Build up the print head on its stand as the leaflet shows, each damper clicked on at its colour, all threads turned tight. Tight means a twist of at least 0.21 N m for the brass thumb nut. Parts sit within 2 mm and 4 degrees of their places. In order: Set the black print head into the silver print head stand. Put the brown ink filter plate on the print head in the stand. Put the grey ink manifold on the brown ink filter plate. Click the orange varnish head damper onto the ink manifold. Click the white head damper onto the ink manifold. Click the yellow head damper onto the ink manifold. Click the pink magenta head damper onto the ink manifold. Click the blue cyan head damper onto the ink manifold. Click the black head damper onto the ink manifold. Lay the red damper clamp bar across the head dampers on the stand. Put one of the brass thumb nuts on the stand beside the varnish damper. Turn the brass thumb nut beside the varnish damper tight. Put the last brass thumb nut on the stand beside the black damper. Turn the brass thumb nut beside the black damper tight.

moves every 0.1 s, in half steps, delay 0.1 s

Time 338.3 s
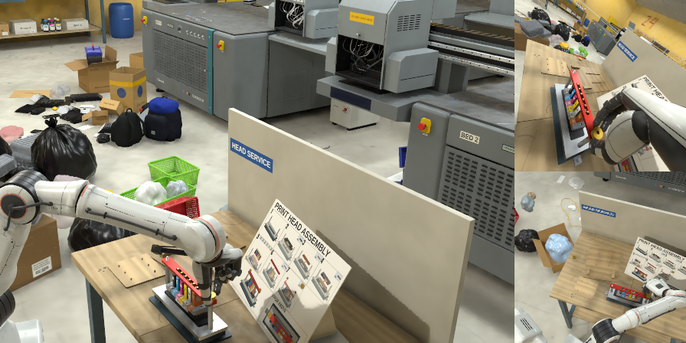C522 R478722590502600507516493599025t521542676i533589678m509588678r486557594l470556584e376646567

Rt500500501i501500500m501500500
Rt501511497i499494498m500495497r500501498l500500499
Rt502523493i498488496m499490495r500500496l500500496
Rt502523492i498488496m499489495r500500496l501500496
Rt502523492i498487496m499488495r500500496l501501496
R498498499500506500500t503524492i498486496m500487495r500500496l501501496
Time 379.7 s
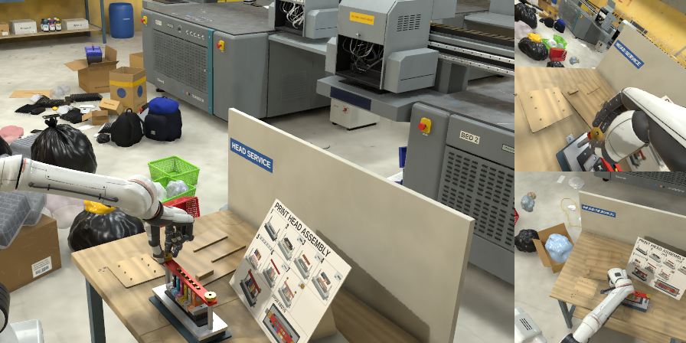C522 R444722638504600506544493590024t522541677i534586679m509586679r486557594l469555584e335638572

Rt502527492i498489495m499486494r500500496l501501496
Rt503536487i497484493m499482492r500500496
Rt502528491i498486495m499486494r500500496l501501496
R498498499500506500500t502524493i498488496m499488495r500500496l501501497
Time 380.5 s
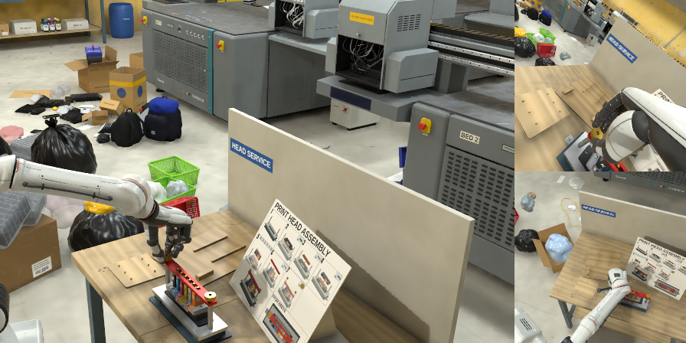C522 R443722638505600505556493583019t519544676i534584678m508586679r486558585l470558577e332638571

R501500498498528499500t506524493i498490497r500501496l500501497
R499498497498528499500t507525492i498490496m499484493l500501497
R499498497500530500500t508529490i497489496m499482492r499501497
R501500498500530500500t509531489i497487495m499480491r499502498
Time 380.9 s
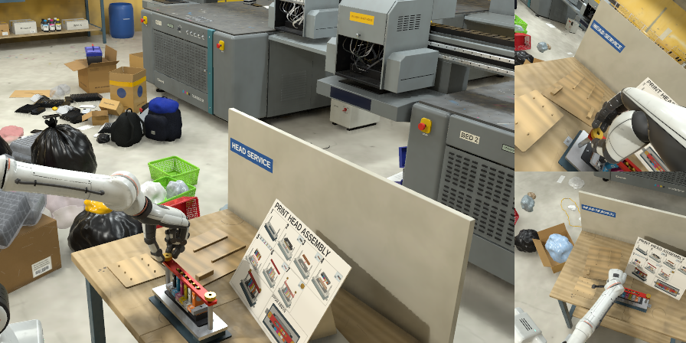C522 R443722638505600504573493568018t518545676i534583677m509587679r486559581l469559573e328639568

R499498497499528497500t510533488m498479490
R499498497498528499500r500502499
R501498498500530500500t512532488
R502498496500530500500
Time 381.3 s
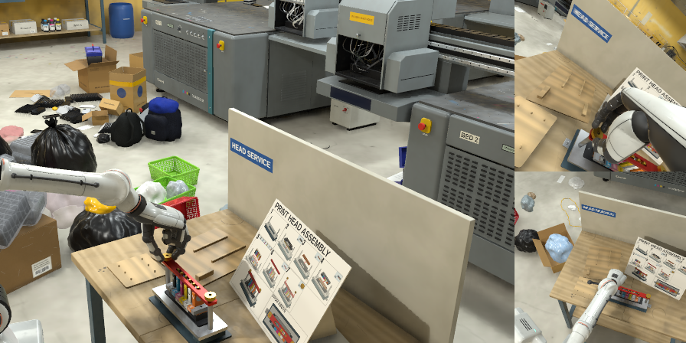C522 R443722638506600503586493551016t516547675i534583677m508585678r486560580l469559572e325639566

R502498496498530499500
R501498498498530499500t513531489i496486495
R502498496498530499500
R502498496500530500500t515532489i496487495
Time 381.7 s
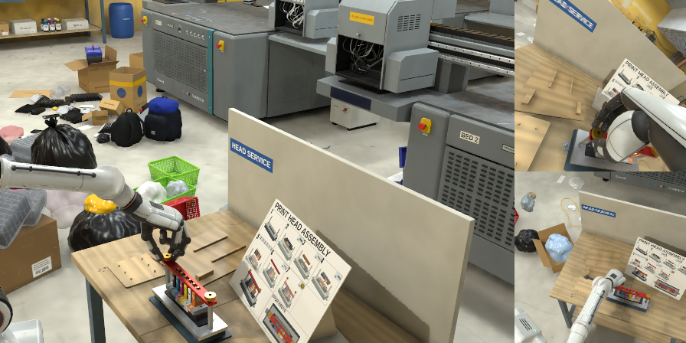C522 R443722639507600501595493532016t516547675i535582677m507586678r486561580l469559572e326639564

R502498496500532500500
R502498496497526501500
R503498495497518501500
R501498494500514500500t516533488
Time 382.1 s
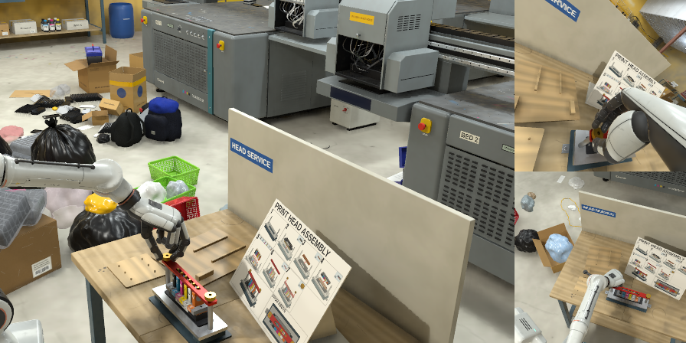C522 R443722639507600500599493513016t516546676i534582677m507586678r486561580l469559572e328639565

R499498497500500500500
Rt517533487
hold
hold
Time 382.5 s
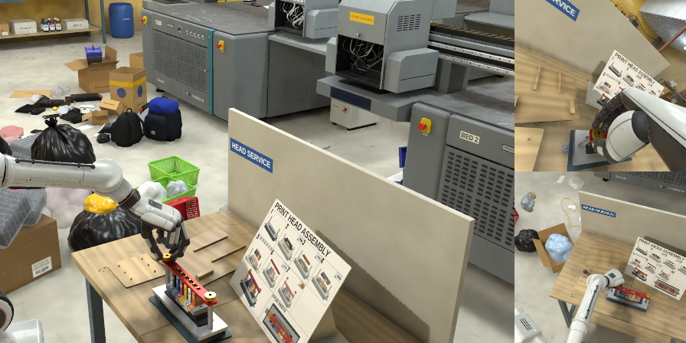C522 R443722639508600500599493514016t517546676i534582677m507586678r486561580l469559572e329639565

hold
Rt516529490i497488495m500482491
Rt507514496i498495498m500491496
Rt499500500i500501500m500500501
R502496496t500499500m500501500
R502484496t501499500i500502500m500501500
R499468497t501499500i500502500m500502499
R502450501501500498500t501497500i500503500m500504500
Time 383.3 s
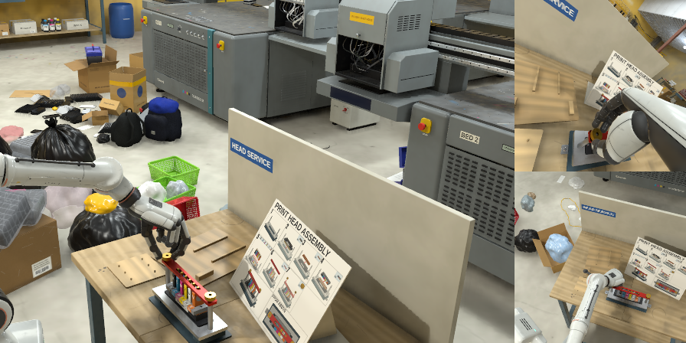C522 R444720639508600500599493513021t516544676i534584677m507587679r486561580l469559572e329639565

R508448506t502491500i500511500m500509499r500500504l501498505
R525462520502498496500t503491501i500512501m501510500r500498505l500498504
R541488533500498496500t503494501i499510501r500497510l501497508
R554520543498498495500t503498500m501503500r500499506
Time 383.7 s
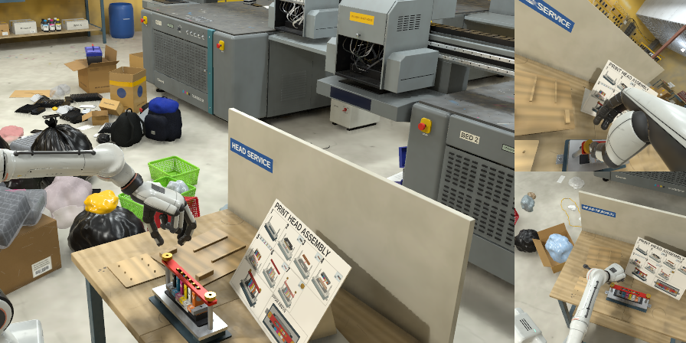C522 R448710642510599501599490514040t519536676i534596678m508597678r486559584l469557576e329639565

R557548546497496496500r500500505l500500504
R557566546493496501500r500500503l500500502
R551572541489496508500r500500503l500500503
R542574536484498514500
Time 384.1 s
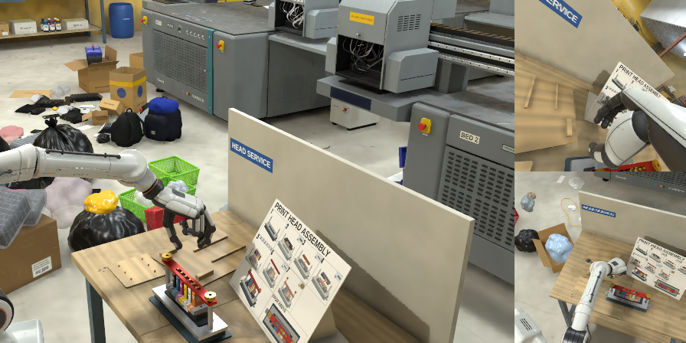C522 R460721652509599496598492517042t521535676i533598678m508599678r486558591l469556582e343638577

R535574528479498518500r500499502
R525570520480498517500l501500501
R516564513484500514500
R506550506492500507500
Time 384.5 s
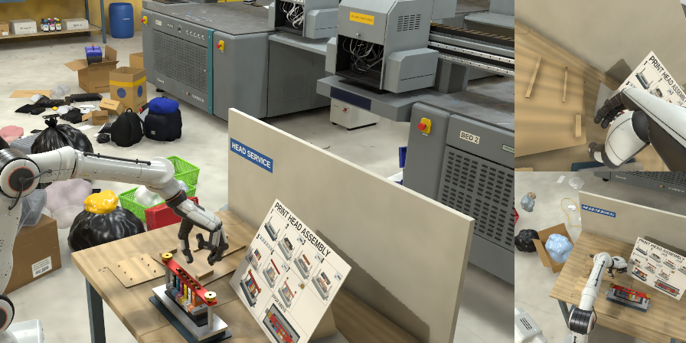C522 R466737657495598480598508518042t521535676i533598678m508599678r486557593l470556584e361643592

R500536500
R497516496
hold
R499498497500500500500
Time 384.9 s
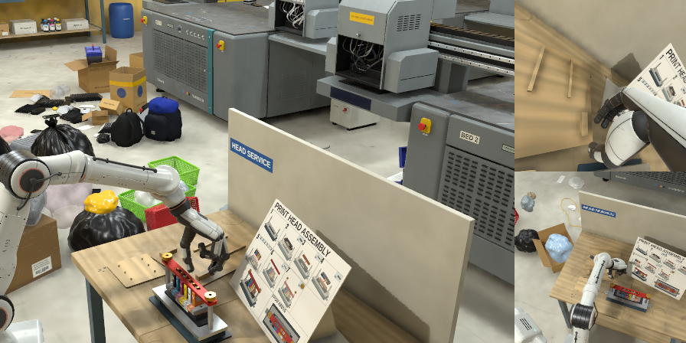C522 R467744658493597478598511517042t521535676i533598678m508599678r486557593l470556584e365645596

hold
hold
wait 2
R499512497500498500500
R497524496
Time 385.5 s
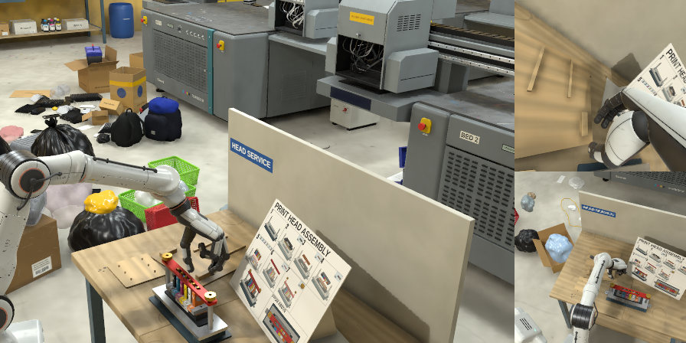C522 R467744657493597478598511517042t521535676i533598678m508599678r486557593l470556584e365645596

R494526499501498498500
R491518504
R485508510
R484502514
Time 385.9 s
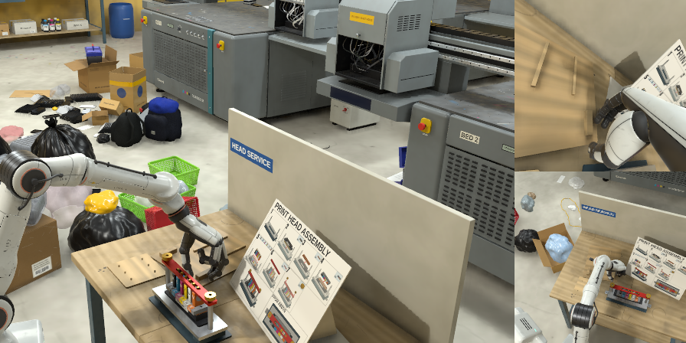C522 R466749658494597478598510519042t521535676i533598678m508599678r486557593l470556584e366646597

R480498517
R479498518
R479498518
R481498519
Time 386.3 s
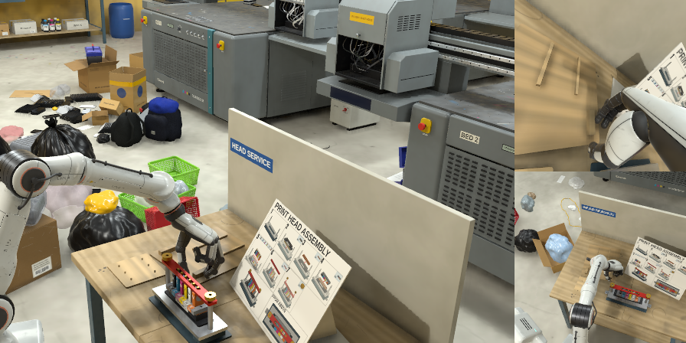C522 R462750662494597478598510519042t521535676i533599678m508599678r486557593l470556584e365646598

R481498519i501500500
R482498517
R482498517
R484498514
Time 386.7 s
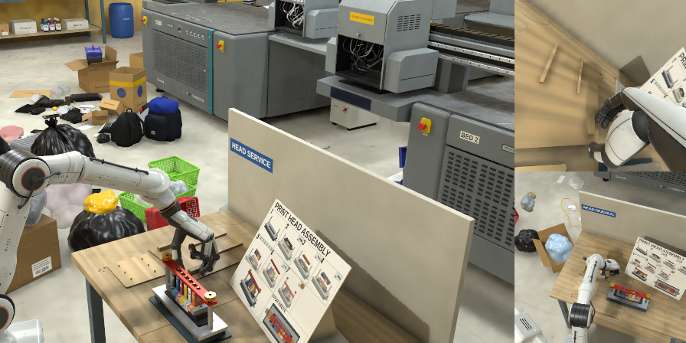C522 R458750666494597478598510519042t521535676i534599678m508599678r486557593l470556584e364646599

R489498508i500499499
R495496502
R500486496
R504476493
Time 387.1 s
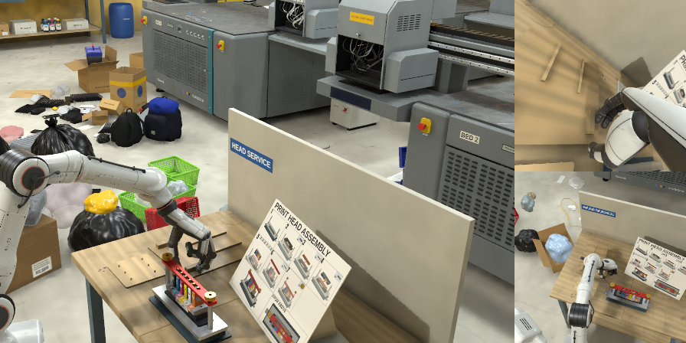C522 R456750668494597478598510519042t521535676i534599678m508599678r486557593l470556584e363646600

R503482495
Ri500500501
hold
hold
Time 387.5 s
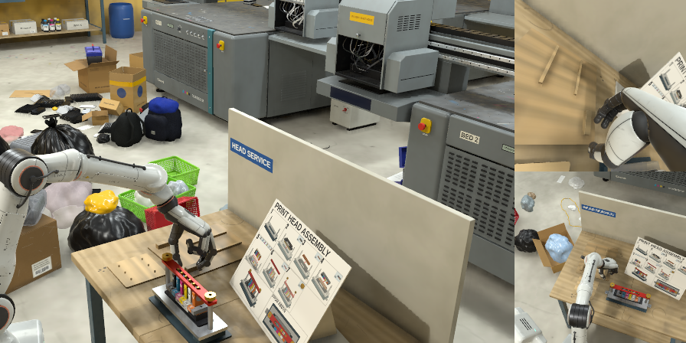C522 R457747668494597478598510519042t521535676i534598678m508599678r486557593l470556584e363645599

R499472497t500496501i500503500m500503500
R496448498503498499500t500491501i500509500m500509500
R485438494513494493500t500487500i500513500m500513500
R472440489522490484500
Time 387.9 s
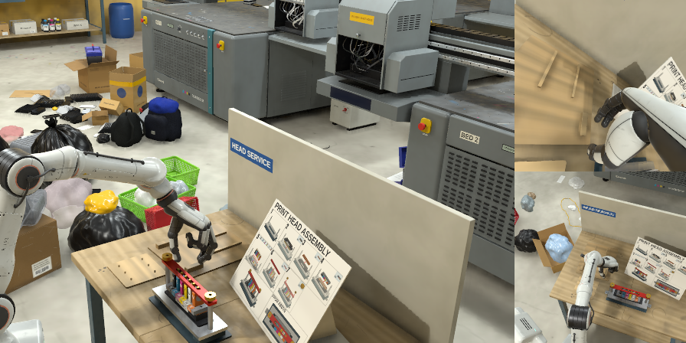C522 R456740668495598480598509520054t521529677i534604678m509604678r486557593l470556584e361644597

R462440487526486480500
R455446487527482483500
R447448485526478485500
R438444485521476486500t500499500
